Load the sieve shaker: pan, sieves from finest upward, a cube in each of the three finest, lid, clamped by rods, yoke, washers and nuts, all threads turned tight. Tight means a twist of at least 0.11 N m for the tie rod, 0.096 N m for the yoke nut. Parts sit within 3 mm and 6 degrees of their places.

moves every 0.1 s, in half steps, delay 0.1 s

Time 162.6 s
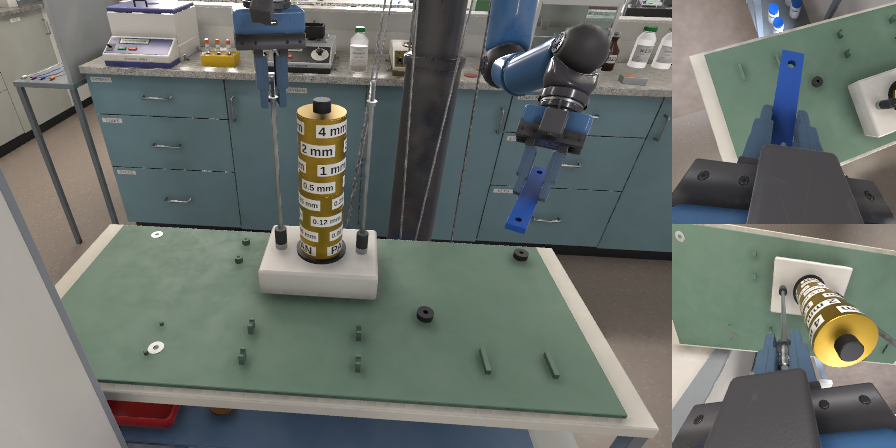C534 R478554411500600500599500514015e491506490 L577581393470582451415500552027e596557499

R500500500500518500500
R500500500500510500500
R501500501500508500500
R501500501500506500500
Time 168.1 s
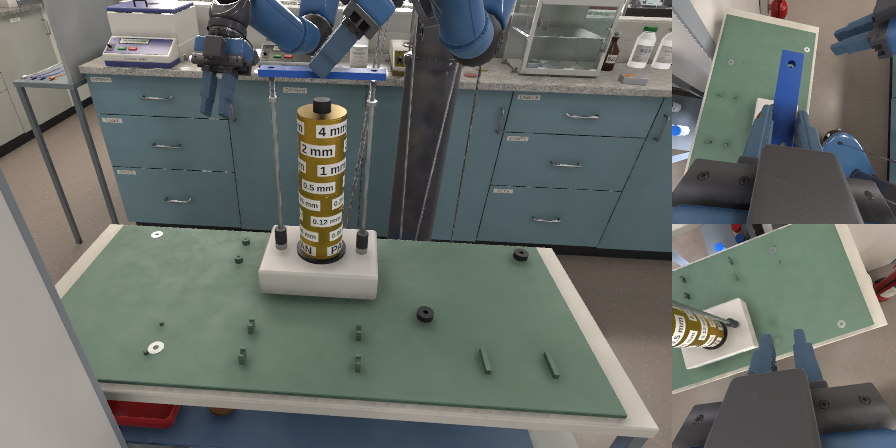C534 R447568438487582444402500522024e488551537 L495540410436577503506501600027e567538466

L500508500
L500510500
L500510500
L500510500
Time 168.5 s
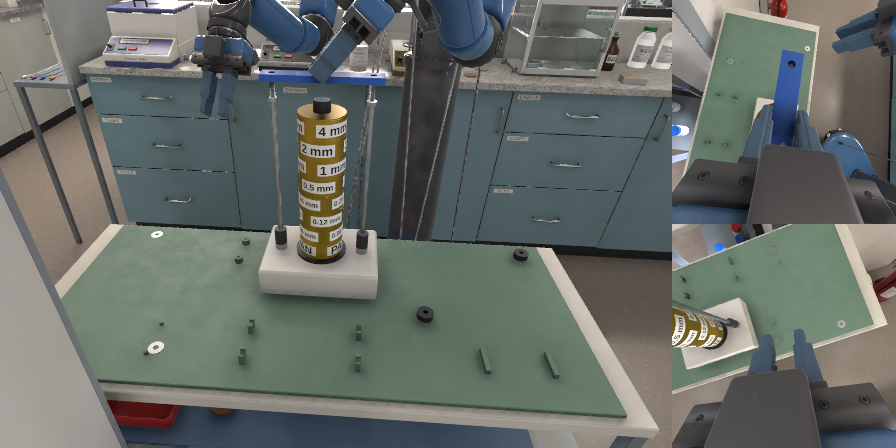C534 R447568438487582444402500522024e488551537 L495542410436577503506501600027e567539467

L501510501
L501510501
L500510500
L500510500
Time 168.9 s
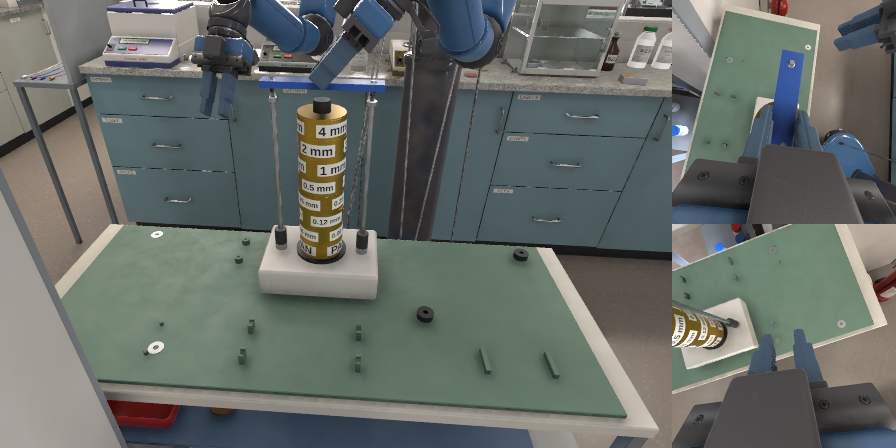C534 R447568438487582444402500522024e488551537 L495544410436577503506501600027e568540467

L501512501
L500510500
L500510500
L501510501
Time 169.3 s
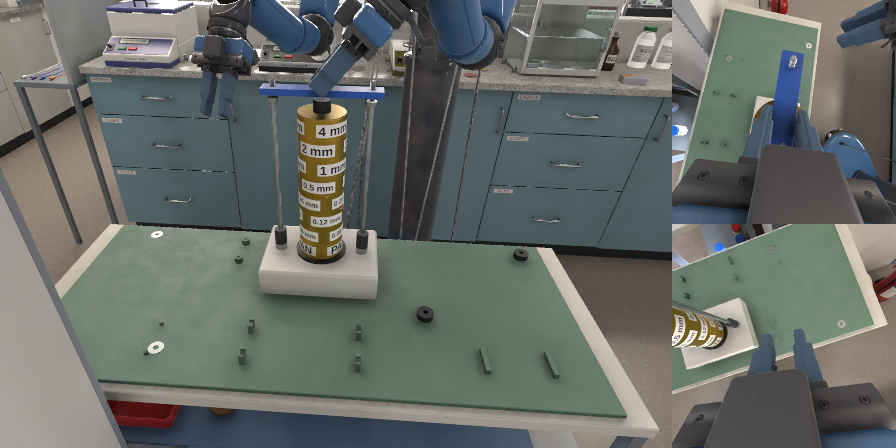C534 R447568438487582444402500522024e488551537 L495547410436577503506501600027e568540468

L501508501
hold
hold
L500500500500500500517
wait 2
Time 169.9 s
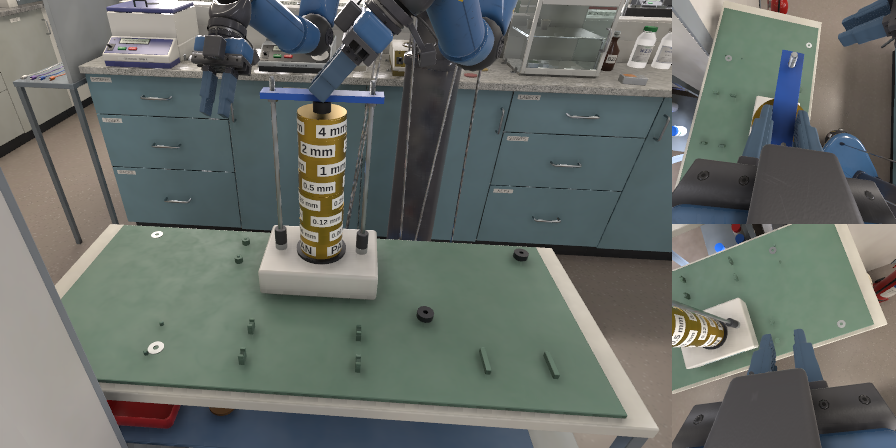C534 R447568438487582444402500522024e488551537 L495548410436576504506501600027e569541469

hold
hold
hold
R500504500500500500518 L500496500
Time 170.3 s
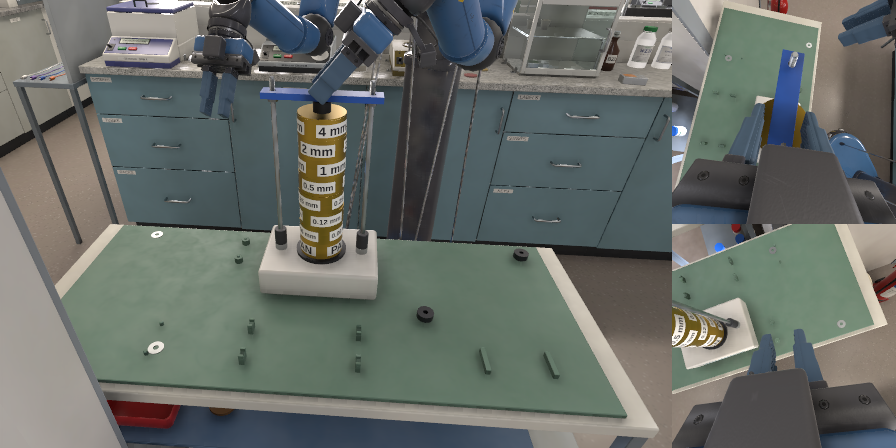C534 R447568438487582444402500522024e488551537 L495548410436577504506501600044e569541469

R500524500 L501476499
R500550500 L507458493503494500500
R501582501 L530462462513474496500
R501608501 L556480428521452493500
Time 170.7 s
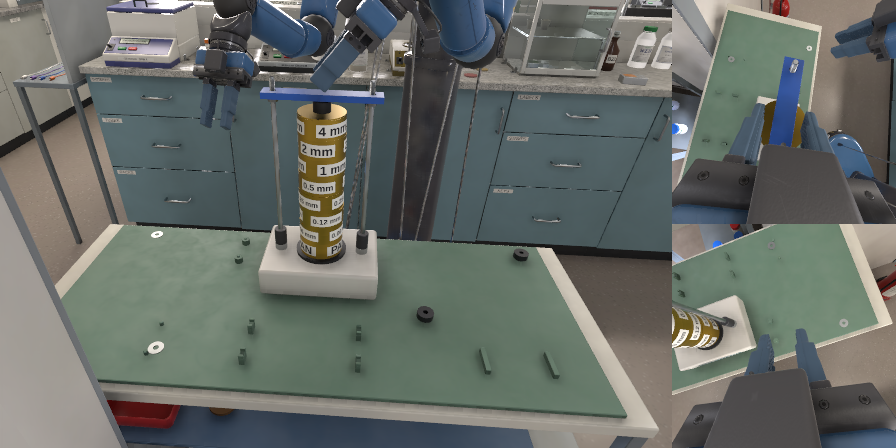C534 R447579438487582444402500522041e489552540 L497542407437577501497496600044e568538465

R500620500 L576510414523442492500
R500622500 L584540420518442493500
R500620500 L587566437513446493500
R501614501 L585582455507454490500
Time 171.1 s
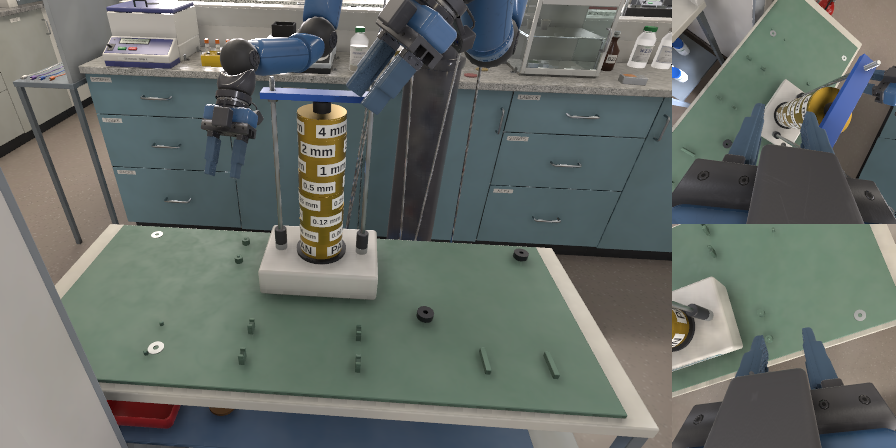C534 R447606438487582444402500522042e490553542 L515549390444582487456484588044e575539463

R500590503 L581594474501460490500
R500562503 L576600486499464490500
R499532501 L575602493496466490500
L574604498494468491500
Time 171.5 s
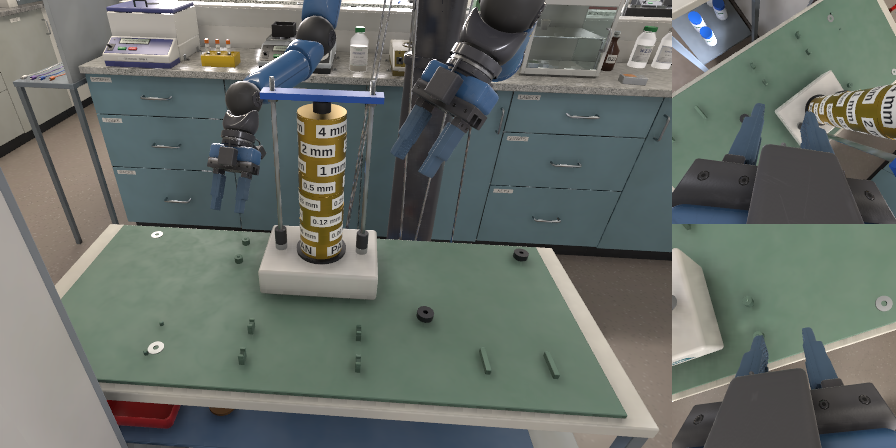C534 R447620438487582444402500522042e489552540 L532571385456585472432488572044e582547473

L574604501493470493500
L574604501493470493500
L574604498492470494500
L572602496492470494500
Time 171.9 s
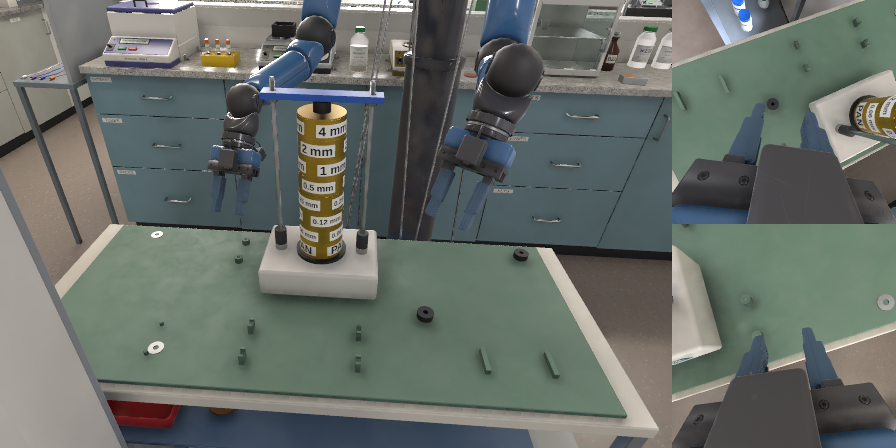C534 R447620438487582444402500522042e489552540 L548594385468585459416495555044e589553485

L572602496490468496500
L571598495490470499500
L558578496490476499500
L541554499493482499500
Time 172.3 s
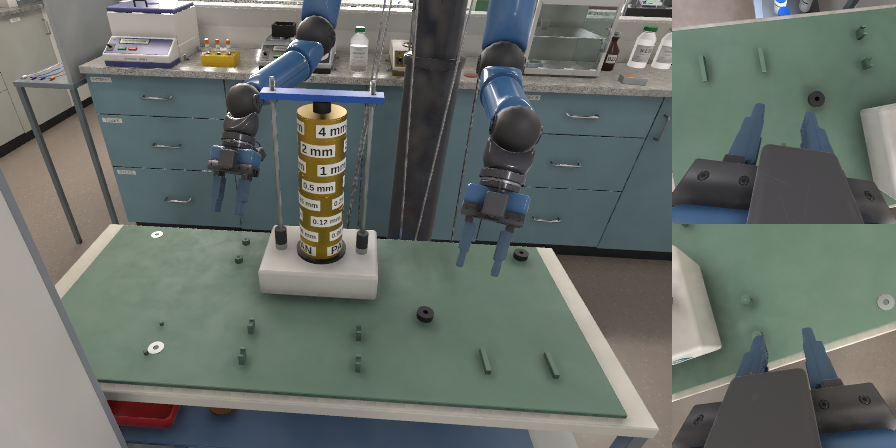C534 R447620438487582444402500522042e489552540 L563615384479583448407499536044e592556492

L520528500
hold
L500498500
hold
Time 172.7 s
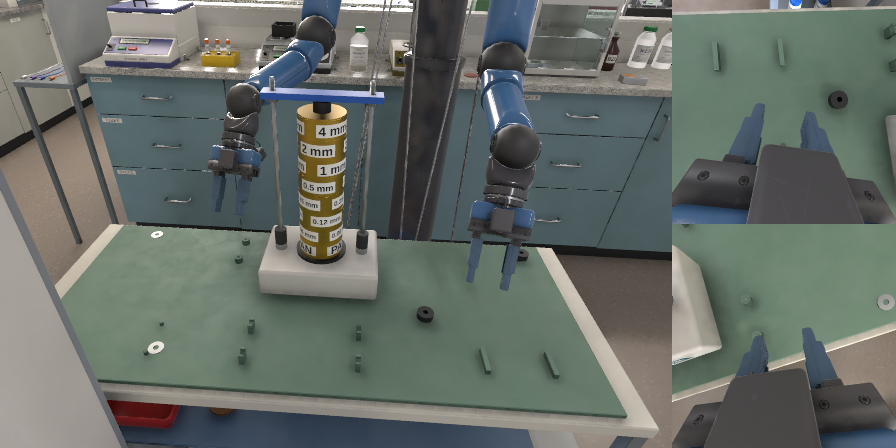C534 R447620438487582444402500522042e489552540 L566618383481582446405500532044e592556493

hold
hold
B502499501
B504496504
B508493508
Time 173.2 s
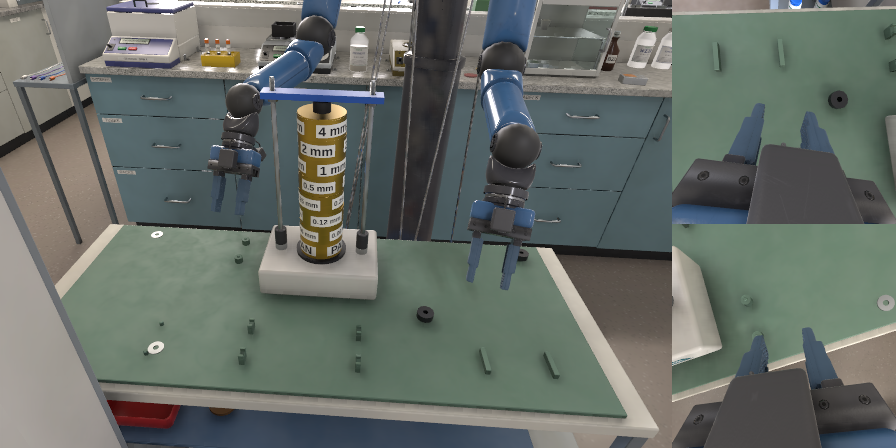C534 R447620437487582444402500522042e488552540 L566618383482582446405500532044e592556492

B513490512
B517486516
B521482519
B524480523
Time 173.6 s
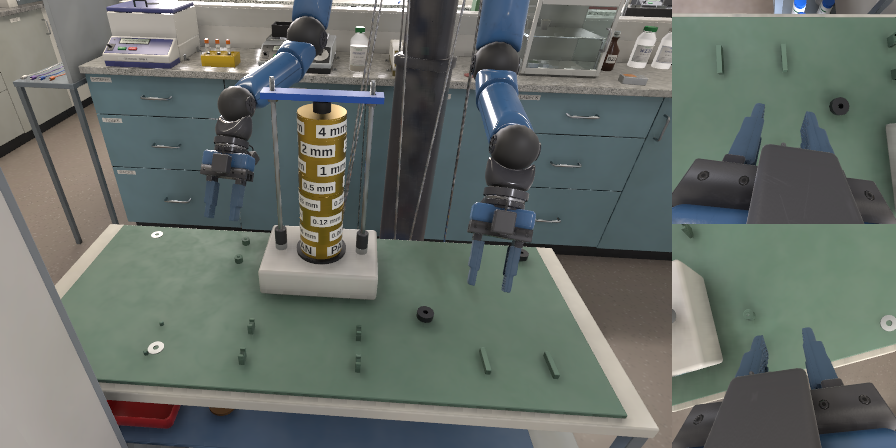C534 R444620429490582443401500517042e481552533 L566618381484582445404500527044e586556491

B527478526
B530476528
B532474530
B534473532
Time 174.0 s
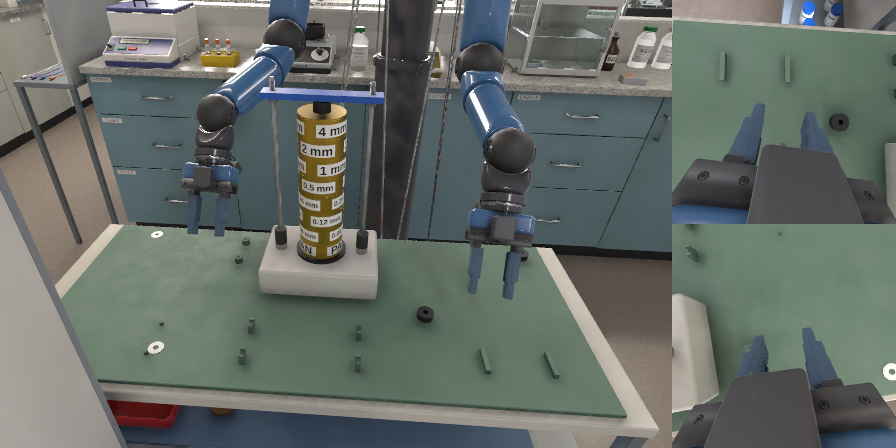C534 R440620414495582443400500509042e468552521 L565618376489582444402500519044e576556487

B535472534
B536472534
B536471534
B536472534
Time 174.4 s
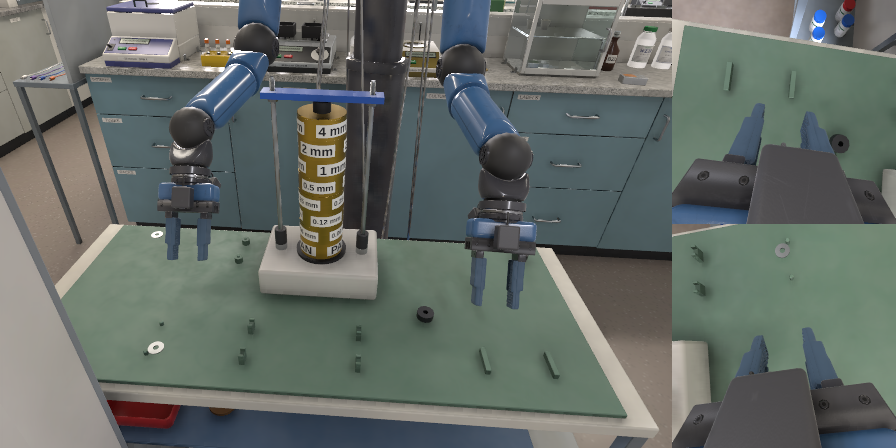C534 R437620394501582443400500498042e454552504 L565618370495582443400500509044e565556482

B535472533
B533474531
B531475530
B529477528
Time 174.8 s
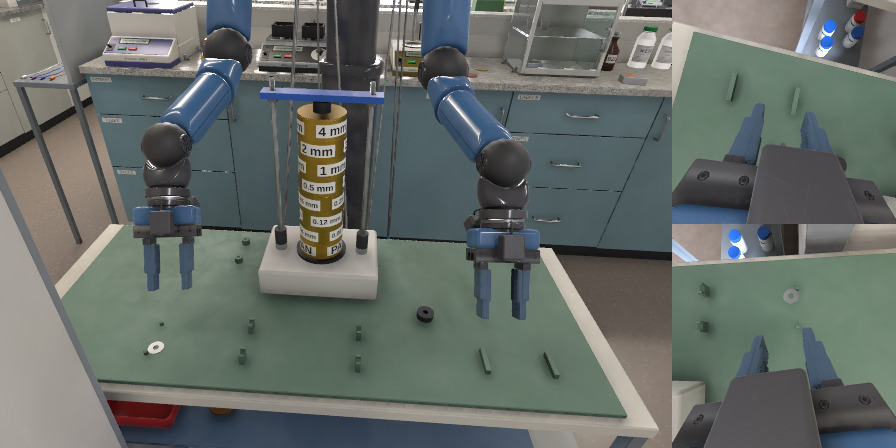C534 R436621376507582443401500488042e442552486 L566618364501582443400500499044e555556476

B526479525
B522482521
B518485518
B515487514
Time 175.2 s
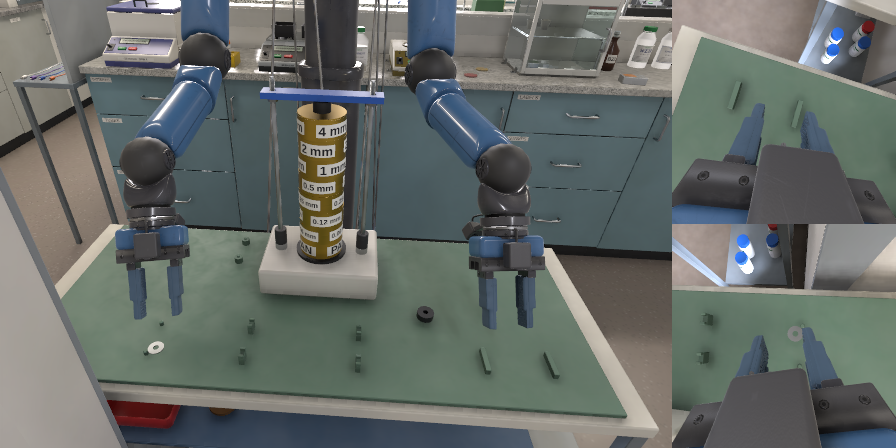C534 R437621363511582444402500482042e435552474 L567618360505582443400500492044e549556471

B511491510
B506495506
hold
hold
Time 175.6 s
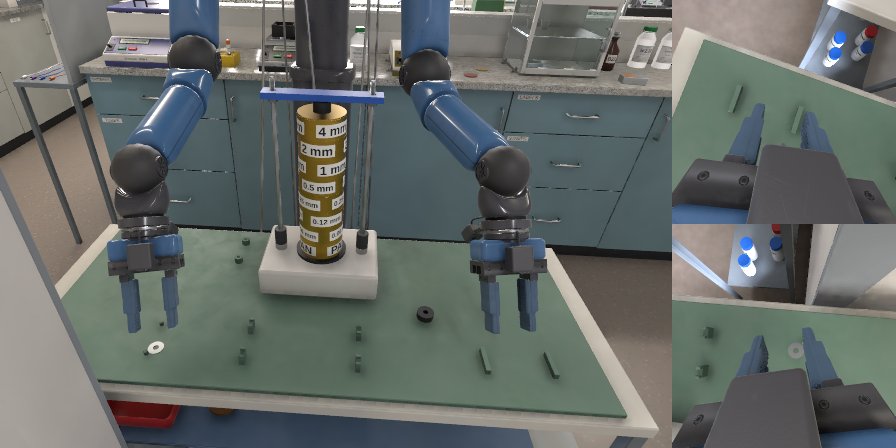C534 R437621359512582444402500479042e433552470 L568618359506582443400500490044e547556469

hold
hold
hold
hold
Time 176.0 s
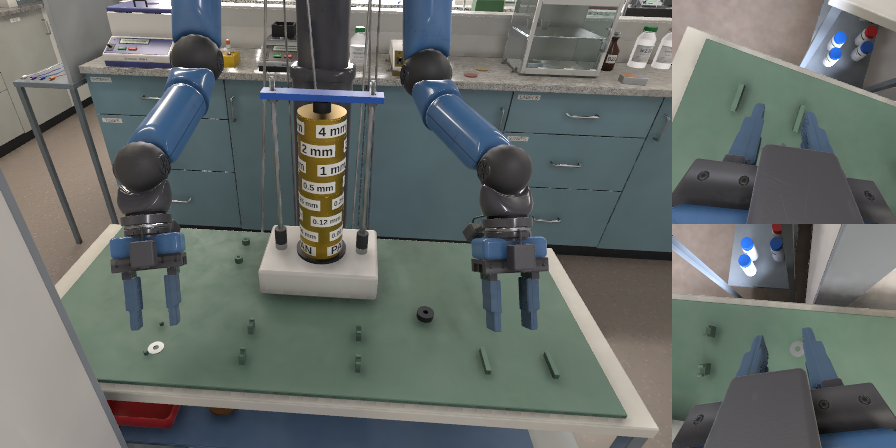C534 R437620360512582444402500480042e433552470 L568618360506582443400500490044e547556470

hold
hold
R493512501
R484528501
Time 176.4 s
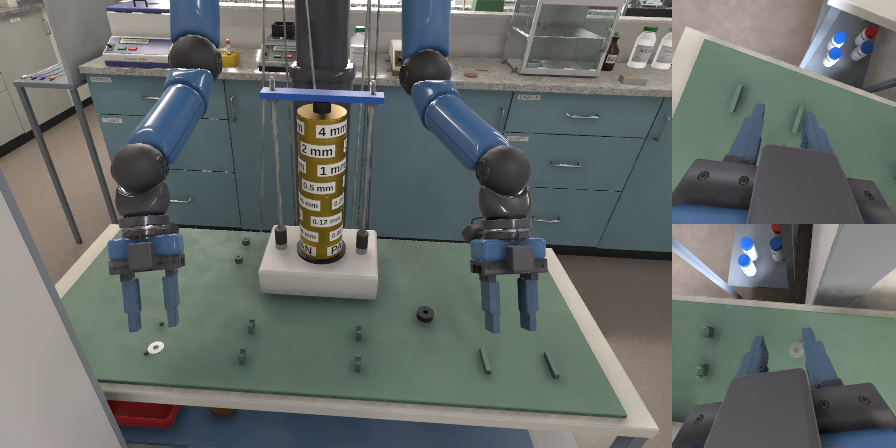C534 R437622360512582444402500480042e433552470 L568618359506582443400500490044e547556469

R484538498
R489542497
R494536500
R499526501
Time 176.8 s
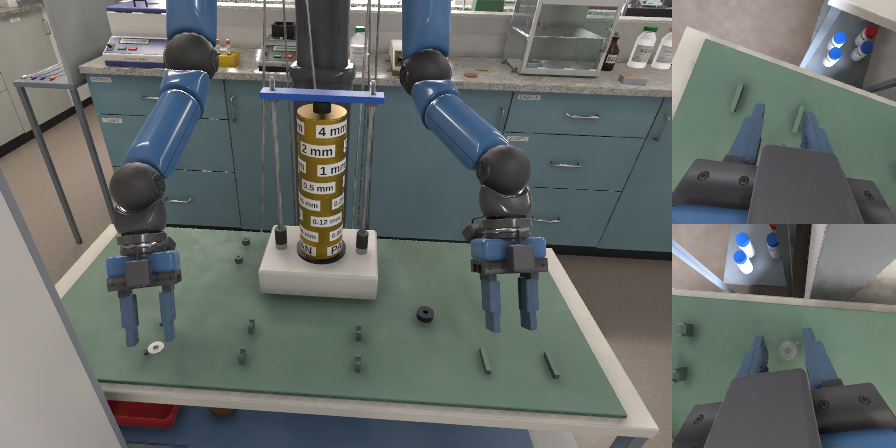C534 R434630360512582444402500480042e432550466 L568618359506582443400500490044e547556469

R500516500
R501510501
R501504501
R500502500500502500460
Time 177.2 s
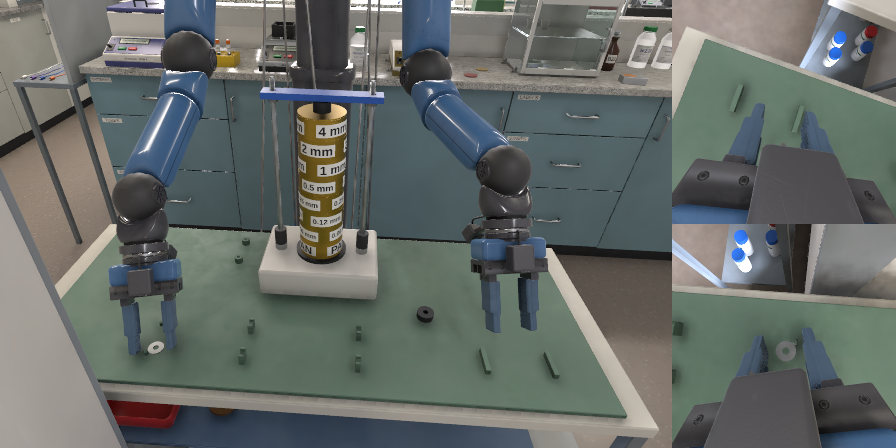C534 R434633360512582444402500480042e432549464 L568618359506582443400500490044e547556469

R500502500500500500460
R500502500500500500460
R497502500501500501465
hold
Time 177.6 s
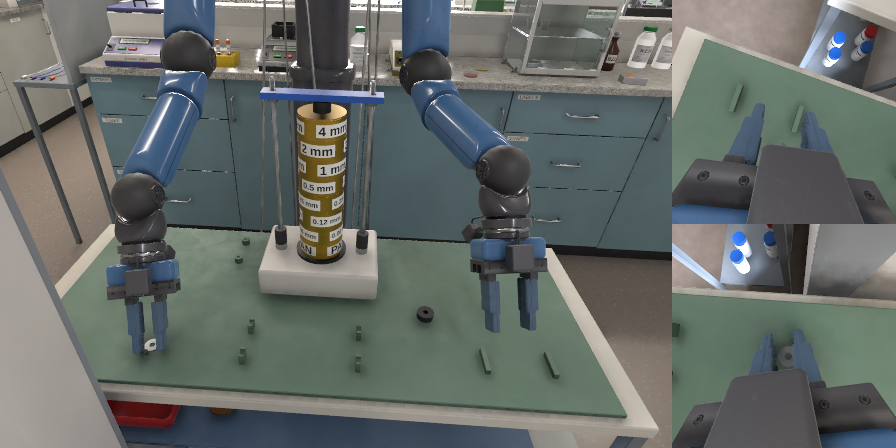C534 R431633359510582443402499481008e431549464 L567618359506582443400500490044e546556469

hold
R520500506
R520482506
R521460507
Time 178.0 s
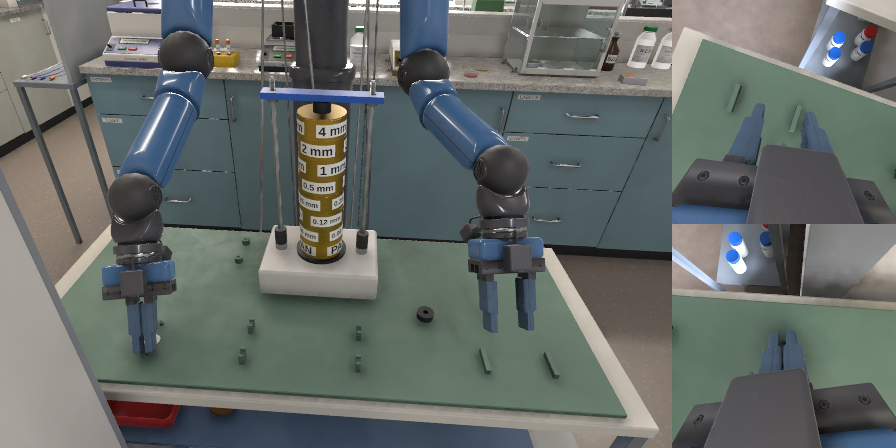C534 R432631359510582444402498481000e432550465 L567618359506582443400500490044e547556469

R523444509501496496500
R514446506
R504476504501498499500
R497496500
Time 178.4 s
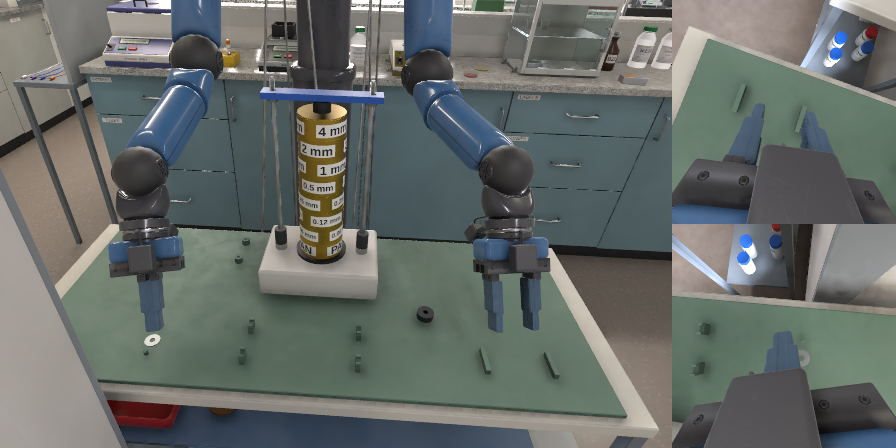C534 R436622361512582444402500479000e433552470 L569618360506582443400500490044e547556470

hold
hold
hold
R493504507500516500540
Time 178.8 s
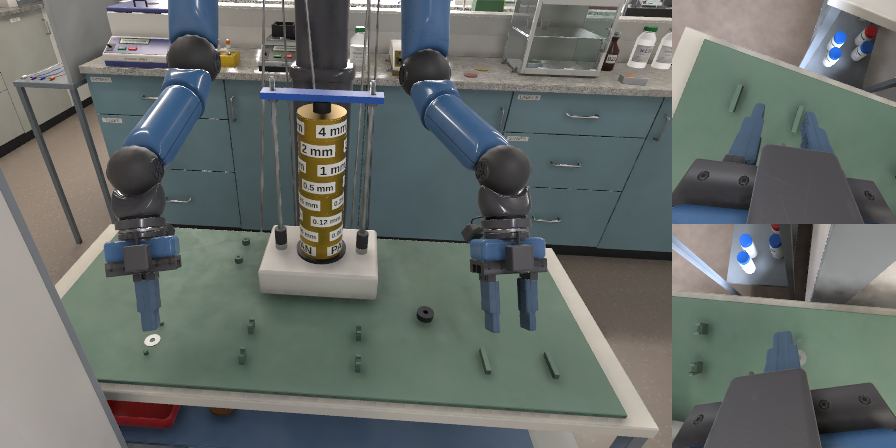C534 R435622360512582445402500479000e432552470 L568618359506582443400500490044e547556469

R483508511500530500540
R480512514499536501540
R480510511497534500540
R489506508497520500539
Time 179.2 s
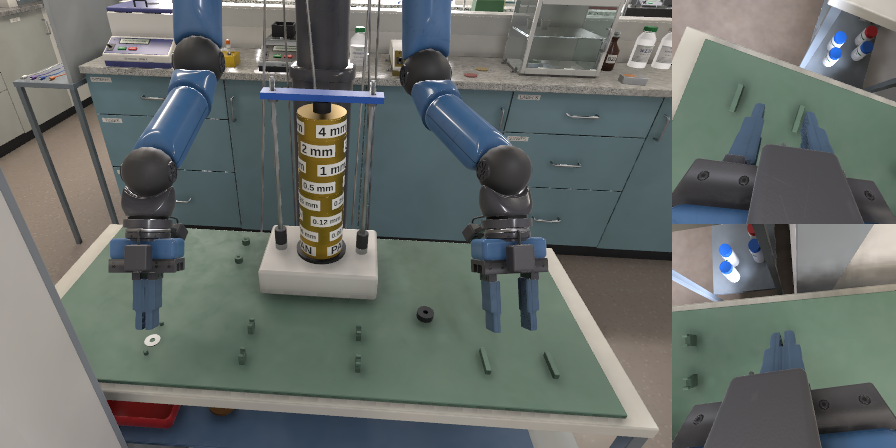C534 R432624363498582443400500503018e434553473 L568618359506582443400500490044e547556469

hold
R500500500
hold
hold
hold
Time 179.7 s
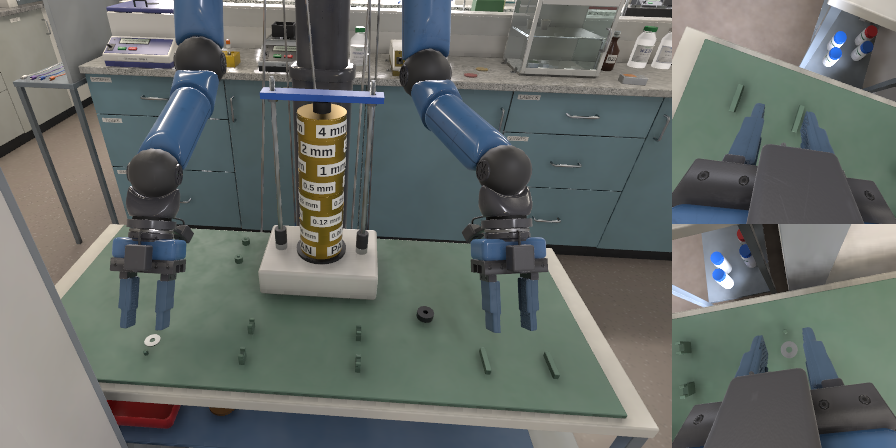C534 R431624363497582442400500506042e434553474 L568618359506582443400500490044e547556469

hold
hold
R499500501
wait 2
R501500501
hold
R500502500
R499514499501502499500
R499528499
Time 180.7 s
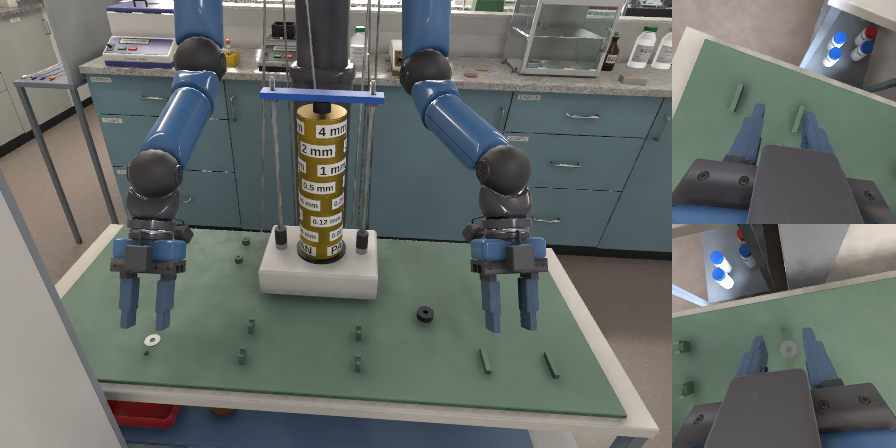C534 R431626363497582443400500506042e434553473 L568618359506582443400500490044e547556469

R500532500
R500530500501500501500
R500522500
R500512503
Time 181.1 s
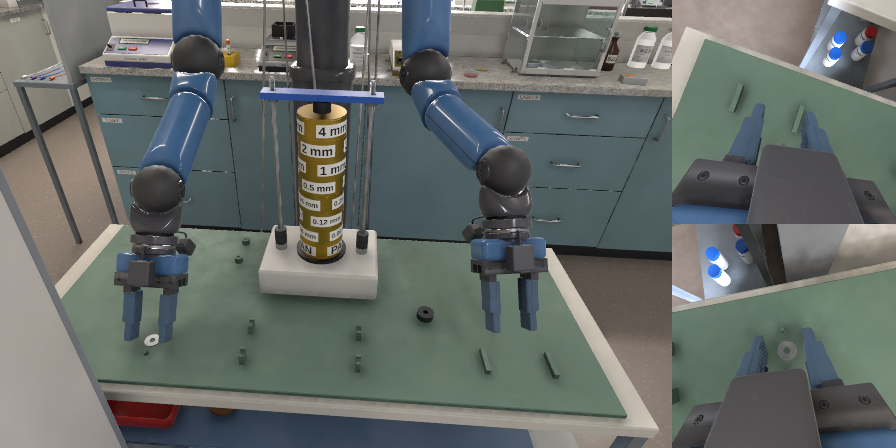C534 R431632363496582443400500506042e434552470 L568618359506582443400500490044e547556469

R500506503
hold
hold
hold
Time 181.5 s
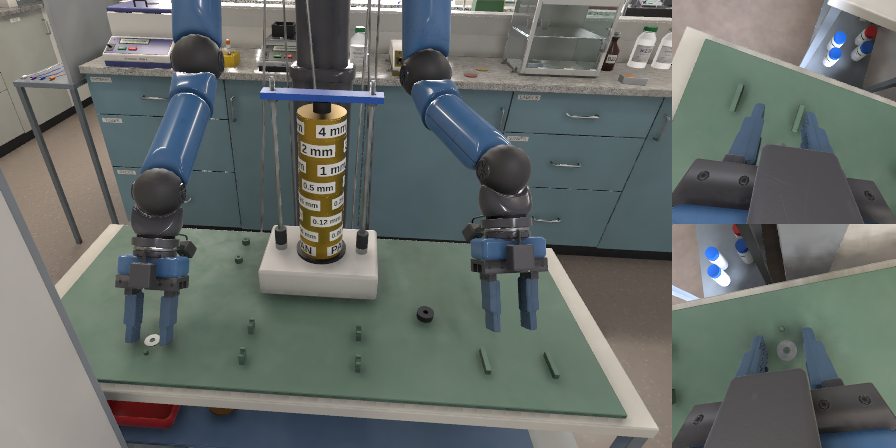C534 R431633363496582443400500507042e434552470 L568618359506582443400500490044e547556469

R500504500500500500460
R500504500500500500460
R500504500500500500460
hold
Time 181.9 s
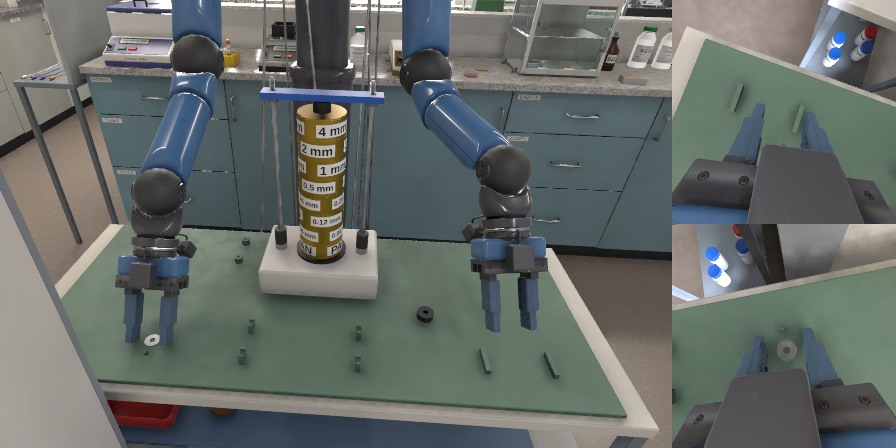C534 R431633363496582443400500507035e434552470 L568618360506582443400500490044e547556469

R500504500503500500466
hold
R497504500500500500500
hold
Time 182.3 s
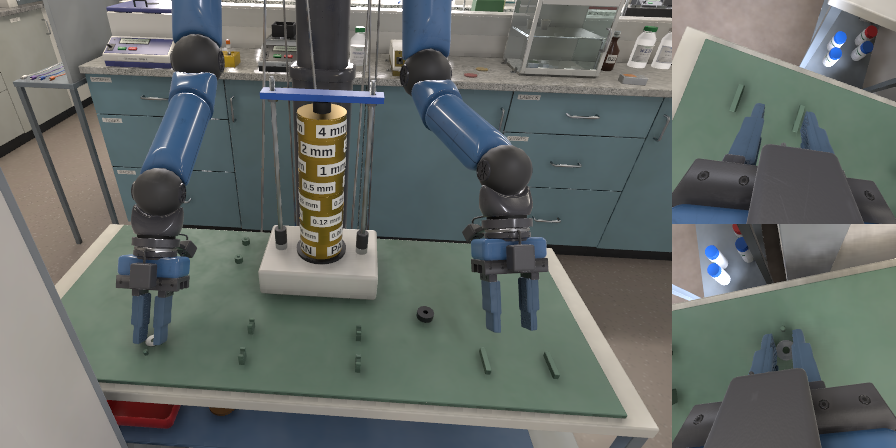C534 R431633363496582443400500506021e434552469 L568618359506582443400500490044e547556469

R499492501
R499472501
R504450501500498500500
R511436506501496499500
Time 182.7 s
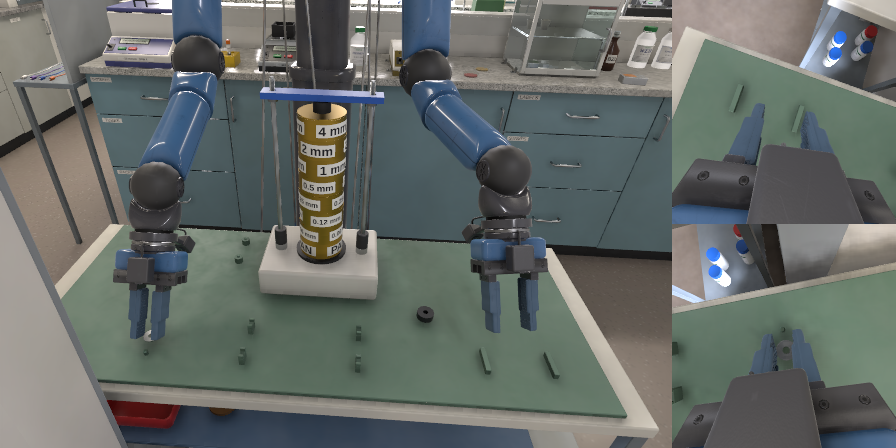C534 R431627363497582443400500506021e434553473 L568618359506582443400500490044e547556469

R525424511506492497500
R541416516509488494500
R549412519510486493500
R554412520510486493500
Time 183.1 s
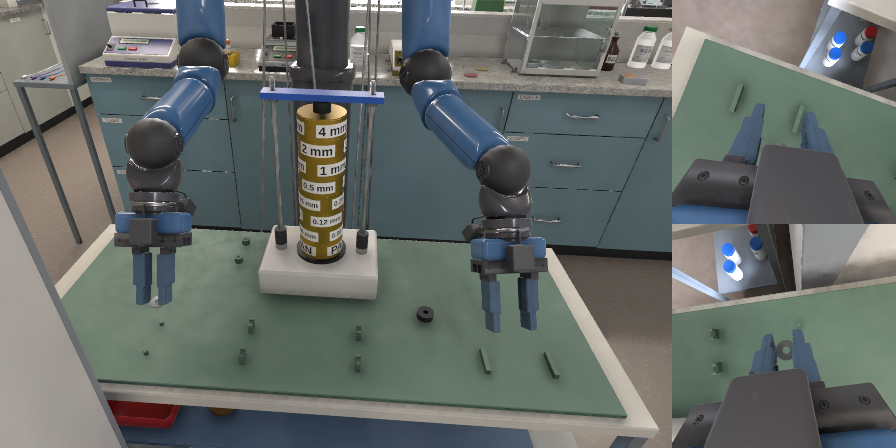C534 R439609367504585448400503498021e435555477 L568618359506582443400500490044e547556469

R554414520510486493500
R555414522510484493500
R556412523509484492500
R558414524507484493500
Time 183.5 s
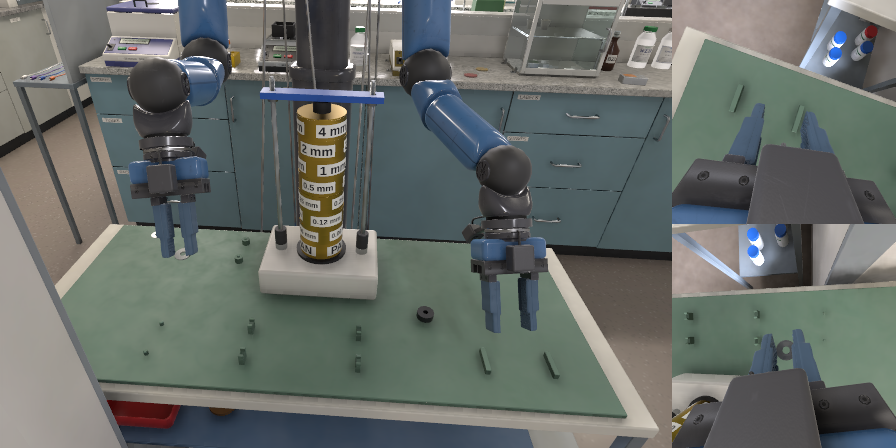C534 R451590372514588454401509488021e437554477 L568618359506582443400500490044e547556469

R558416524507484493500
R559416526504484493500
R562416526501484493500
R562418526501484493500
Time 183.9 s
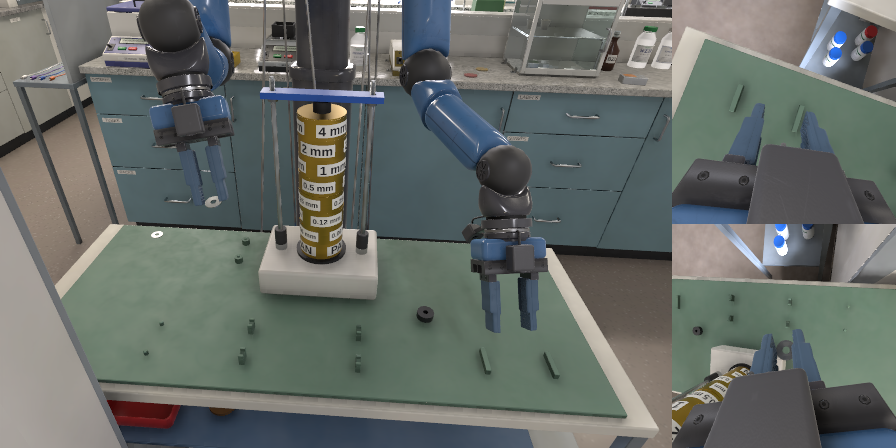C534 R464572377523588459404514476021e439553473 L568618359506582443400500490044e547556469

R563420527500484494500
R568422529497484497500
R570426532494484497500
R572430533493484499500
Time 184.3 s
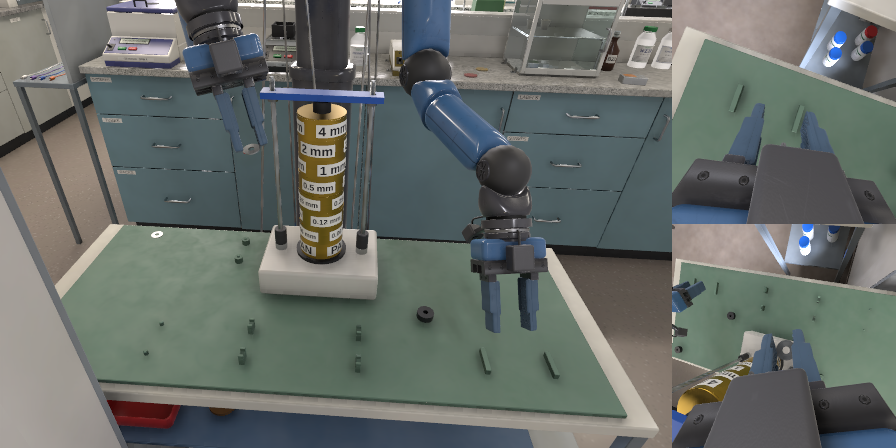C534 R478555384530587460408516465021e444551469 L568618359506582443400500490044e547556469

R575436536492484500500
R576442537487486501500
R579450540486486503500
R582458543487484504500
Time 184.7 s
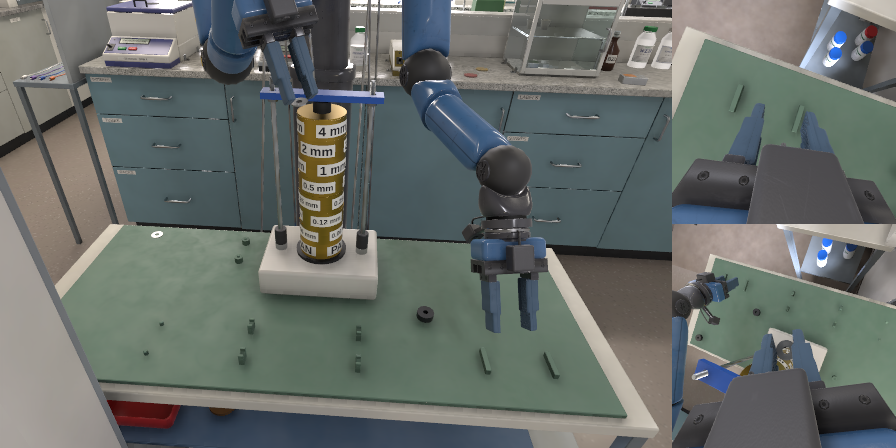C534 R495542392533583456412511454021e451550468 L568618359506582443400500490044e547556469

R582468549489484506500
R583480553490484507500
R575492553493486507500
R558500544496490507500
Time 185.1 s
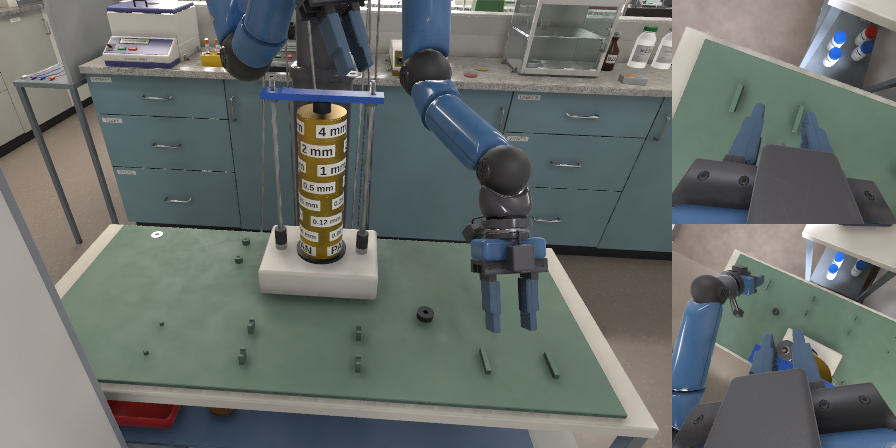C534 R513537403534582454418502443021e460549472 L568618359506582443400500490044e547556469

R535502527499494504500
R514502511
hold
hold
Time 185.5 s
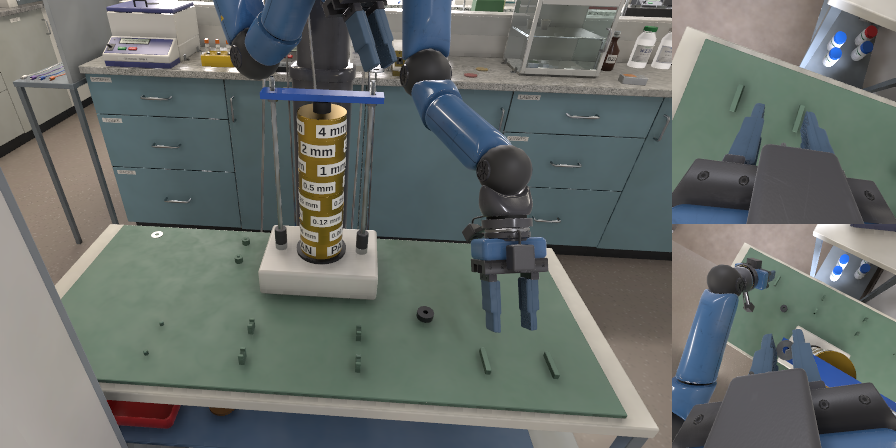C534 R517537407534582454419500441021e462549473 L568618359506582443400500490044e547556469

hold
R499502501
R497506503499498501500
R497508503
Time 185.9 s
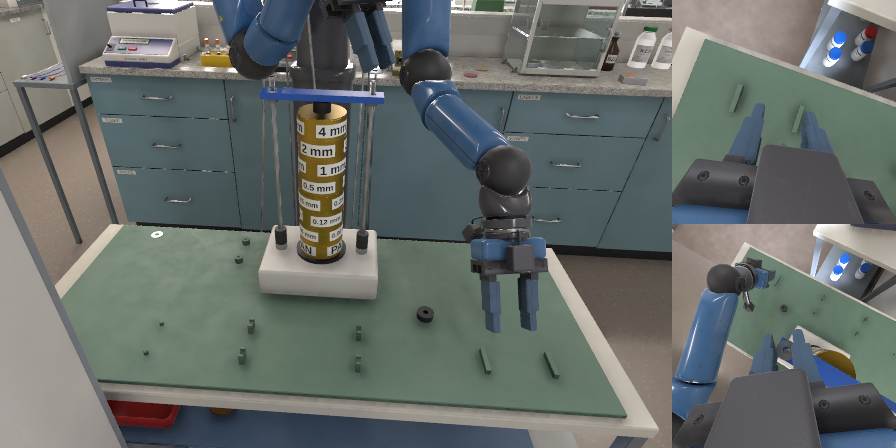C534 R517538407534582454420500441021e461549474 L568618359506582443400500490044e547556469

R497508503
R497508503
R497510503
R500510503
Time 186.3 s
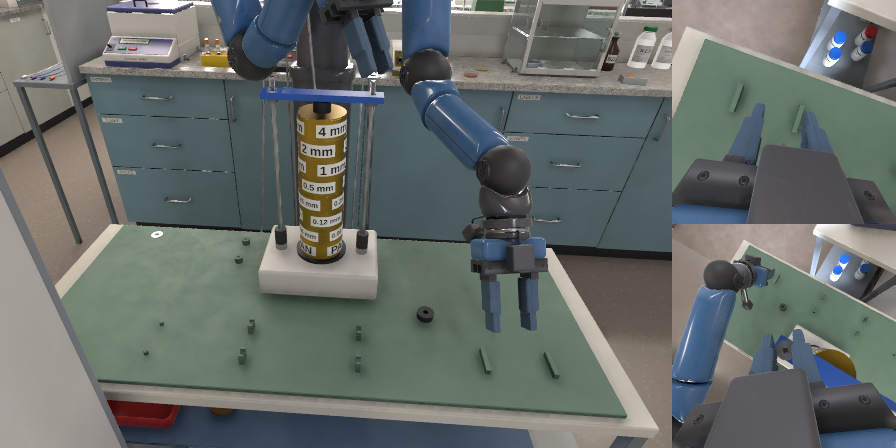C534 R516540407534582454420500440021e460550475 L568618359506582443400500490044e547556469

R501510501
R500510500
R499512501
R500510500
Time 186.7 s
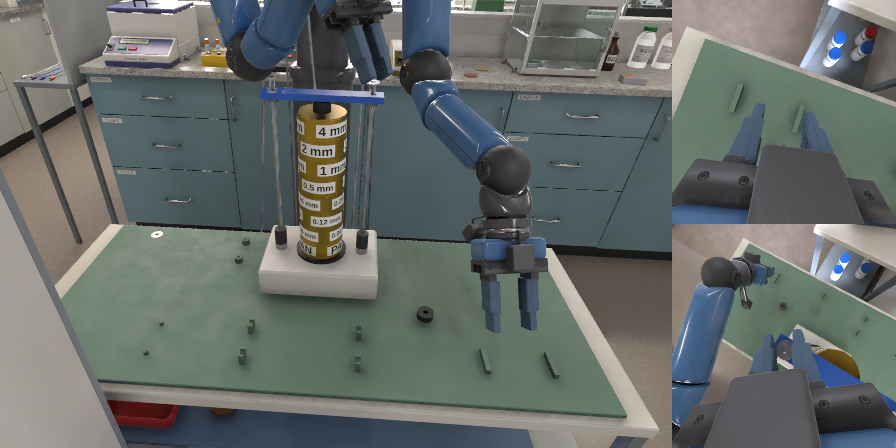C534 R517543407534582454420500440021e459551477 L568618359506582443400500490044e547556469

R500510500
R499510501
R499510501
R500508500
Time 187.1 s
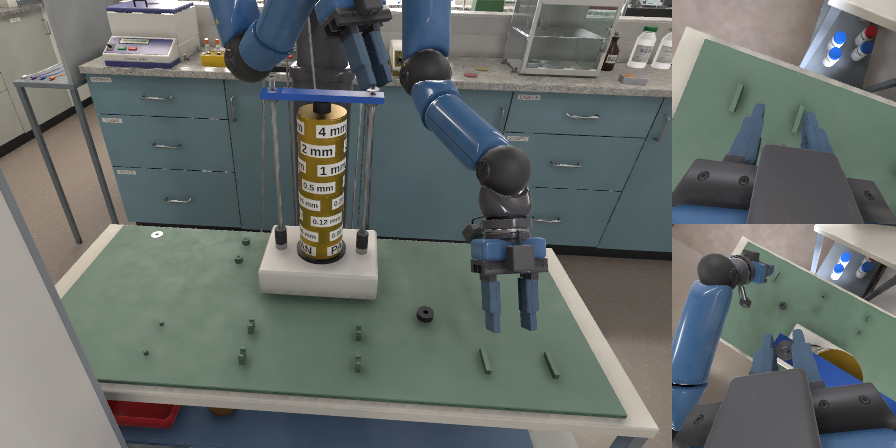C534 R517545407534582454420500440021e458552478 L568618359506582443400500490044e547556469

hold
hold
hold
R500498500499500499513
hold
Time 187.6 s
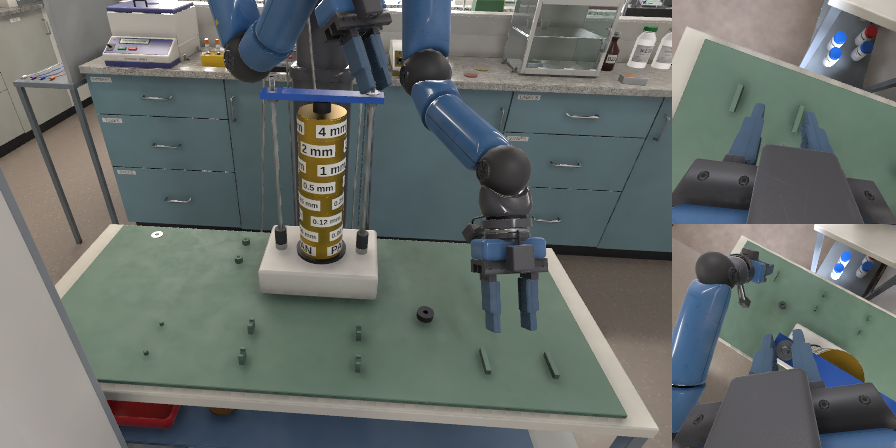C534 R517545407534582454420500440021e458552478 L568618359506582443400500490044e547556469

R499500501
hold
hold
hold
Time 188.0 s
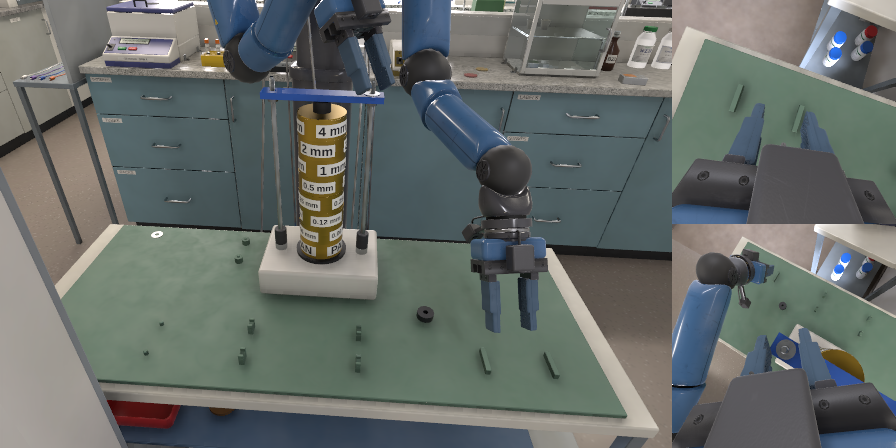C534 R517546407534582454420500440034e457552478 L568618359506582443400500490044e547556469

R500488500
R500466500
R487458510499504499500
R466470531496512499500
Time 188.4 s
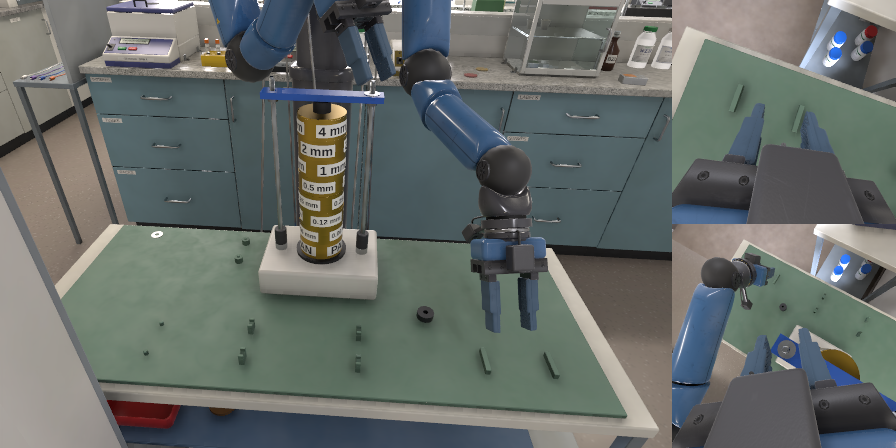C534 R516540408534581453419500441034e459551476 L568618359506582443400500490044e547556469

R442494549494522500508
R420520562494530500500
R408542563497532503500
R405556554500532506500
